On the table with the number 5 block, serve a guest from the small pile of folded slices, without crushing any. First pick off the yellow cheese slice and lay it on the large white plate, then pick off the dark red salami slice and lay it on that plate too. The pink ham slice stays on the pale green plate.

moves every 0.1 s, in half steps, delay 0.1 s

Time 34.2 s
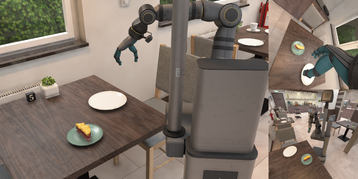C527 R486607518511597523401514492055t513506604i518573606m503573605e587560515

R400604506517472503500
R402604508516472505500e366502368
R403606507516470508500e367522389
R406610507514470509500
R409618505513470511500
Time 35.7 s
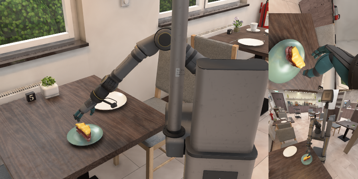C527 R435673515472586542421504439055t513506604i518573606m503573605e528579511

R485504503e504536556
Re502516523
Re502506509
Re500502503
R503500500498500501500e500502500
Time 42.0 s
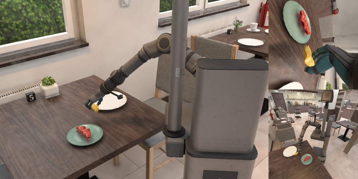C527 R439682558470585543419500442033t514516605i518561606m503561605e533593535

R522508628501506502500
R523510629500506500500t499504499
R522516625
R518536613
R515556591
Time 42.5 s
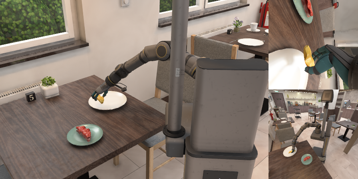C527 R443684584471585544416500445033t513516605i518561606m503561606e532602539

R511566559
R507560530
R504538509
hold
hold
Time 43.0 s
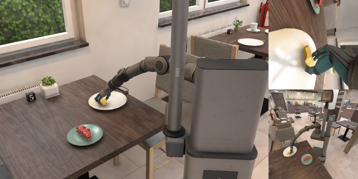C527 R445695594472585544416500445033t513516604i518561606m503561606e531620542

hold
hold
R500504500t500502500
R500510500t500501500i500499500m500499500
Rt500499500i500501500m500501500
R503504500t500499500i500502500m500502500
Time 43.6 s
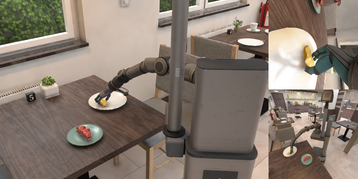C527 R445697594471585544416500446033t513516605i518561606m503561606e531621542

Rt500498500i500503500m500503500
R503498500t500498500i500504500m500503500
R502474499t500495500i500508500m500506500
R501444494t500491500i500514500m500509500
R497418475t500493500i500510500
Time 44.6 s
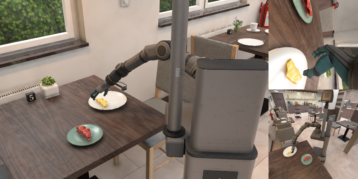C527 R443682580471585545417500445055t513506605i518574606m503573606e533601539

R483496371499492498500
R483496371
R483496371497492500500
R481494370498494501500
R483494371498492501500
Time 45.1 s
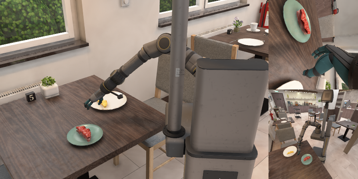C527 R438681553469585543419500441055t513506605i517573605m503573606e533593535

R483494371500494500500
R483496371500492500500
R484496373500494500500e481502481
R485496385500494500500e481506481
R488496402
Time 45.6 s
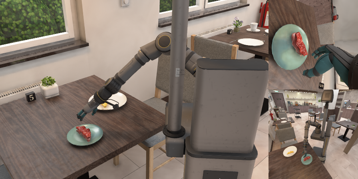C527 R434681527467585541422500437055t513506605i517573605m503573606e531591532

R491496437500496500500
hold
R501498492
hold
hold
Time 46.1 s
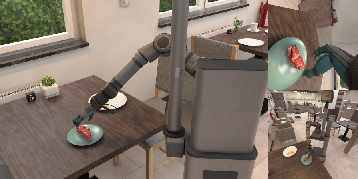C527 R433680516466585541423501436055t513506605i517573605m503573606e528592529

hold
R500532500
R500562500
R500576500
R500562500
R502536499
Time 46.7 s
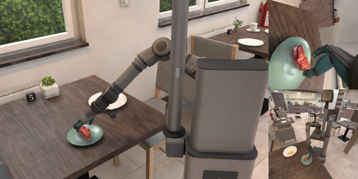C527 R432688516467585541423501436055t513506605i517573605m503573606e527599532

hold
hold
hold
hold
Rt500505500i500496500m500495500
hold
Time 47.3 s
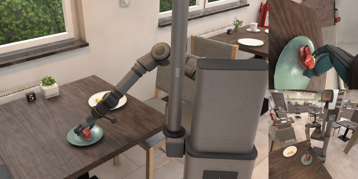C527 R432693516466585541423501436055t513506605i517573605m503573606e527604534

Ri500496500m500495500
Rt500504500i500495500m500494500
Rt500504500m500494500
Rt500504500i500495500m500494500
Rt500504500i500495500m500494500
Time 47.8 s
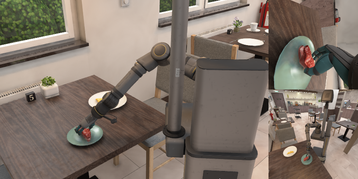C527 R432693516466585541423501436040t513512605i517566605m503564606e527604534

Rt500499500i500495500m500499500
Ri500494500
Ri500497500
Rt500505499m500497499
Ri500500499
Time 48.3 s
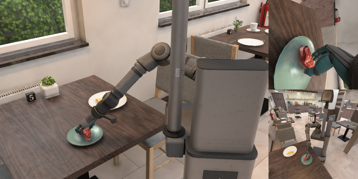C527 R432693516466585541423501436038t513511605i517561606m503562606e527604534

Rt500506499i500499499m500497499
R501496502
R501488502t500504500i500498500
R503478500
R503466500
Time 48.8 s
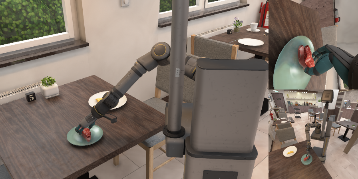C527 R432692516466585541423500436035t513514604i517561605m503561605e527604534

R503456500e507462490
R501456502
hold
hold
hold
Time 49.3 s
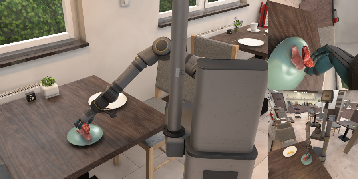C527 R432685516466585541423500436034t513514604i518561605m503560605e528597532

hold
Ri500497500m500498500
R507496517500502500500
R515492544
R525488578500504500500
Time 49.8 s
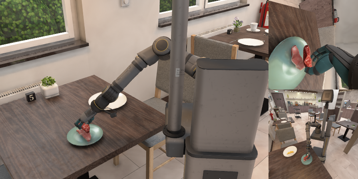C527 R433685517466585541423501436032t513515604i518561606m503558605e528597532

R533486605498504501500t500504500i500496499m500499500
R537486622498506501500
R540484629500506500500
R540484629500508500500
R540482629
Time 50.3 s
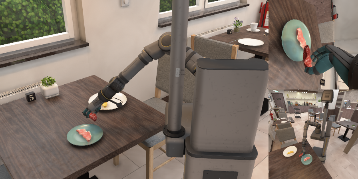C527 R439682539468585542421500439032t513515605i518560605m503557605e535593537

R541486631500506500500
R541488631500506500500e516494508
R540494632500508500500
R539496630500508500500
R539500630
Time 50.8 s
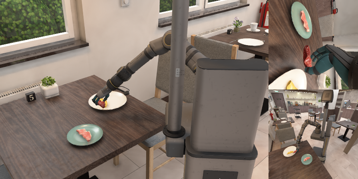C527 R447680566469585543418500442031t513515605i518560605m503557605e540591540

R541502631502506499500
R540504629
R540508629500504500500
R536526617
R532552598
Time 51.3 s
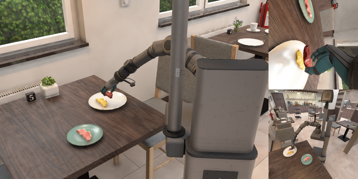C527 R455681593471585544417500445031t513515605i518560605m503557605e541598545

R523572565t501504500i500498500
R513572535
R506556515
hold
R501512502
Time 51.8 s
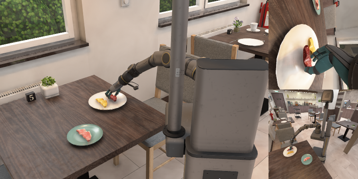C527 R459694604471585544416500445031t513515605i518560606m503557605e540615549

hold
hold
R502498499
hold
hold
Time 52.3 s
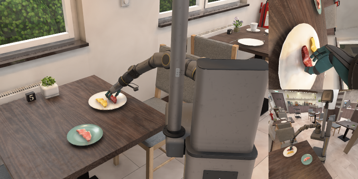C527 R459695604471585544416500445031t513515605i518560606m503557605e540617549

R502502499t500503499
R502506499t500501500i500499500
Rt500499500i500501500m500501500
Rt500499500i500502500m500502500
Rt500498500i500502500m500503500
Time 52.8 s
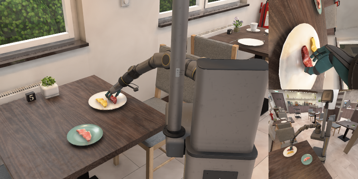C527 R459695604471585544416500445033t513514605i518561606m503557605e540617549

Rt500498500i500502500m500504501
Rt500495500i500506500m500509501
R501496502m500511501
R501468502t500498500m501508500
R503434498t500501500m501503500
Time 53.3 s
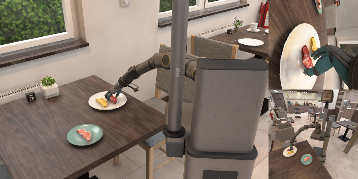C527 R459695604471585544416500445047t513509605i518568606m503568605e540617549

R513400488e517400490
R525384474i500500499m500499500e528376484
R539390462e536374478
R542410456
R534442468
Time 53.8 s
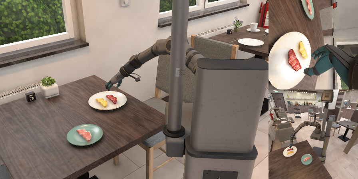C527 R463676600471585545416500446045t513511605i518568605m504568605e544599547

hold
hold
hold
hold
hold
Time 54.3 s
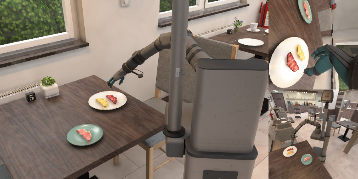C527 R466671596471585544416500445045t513511605i518568605m504568605e548590545

hold
hold
hold
R502498499
hold
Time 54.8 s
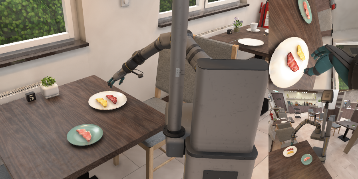C527 R466671596471585544416500445045t513511605i518568605m504568605e548590545

done
